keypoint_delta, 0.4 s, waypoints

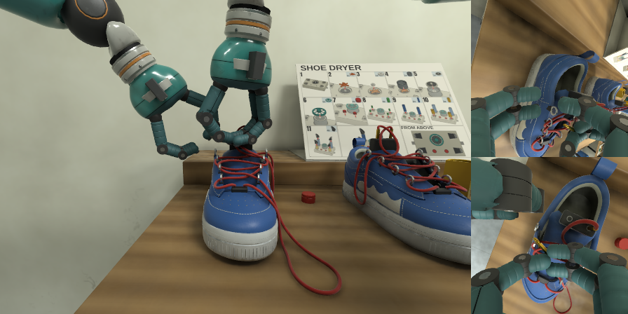R -5 37 328, -13 97 20, 90 3 43, 0, tips 0 -7 129, 12 5 131, -12 3 130. L -59 44 373, 56 77 28, 76 -62 20, 18, tips 0 18 129, 12 -17 130, -12 -17 131. Base. Head 0 10. Camera 159, 0 17 98, 100 0 0

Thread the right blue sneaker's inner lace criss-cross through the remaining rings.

R499513507502502497502501497t500503498i500497498m500499499 L504515507505496499498502498t500500500i500500500m500500500 B500500500 E501500
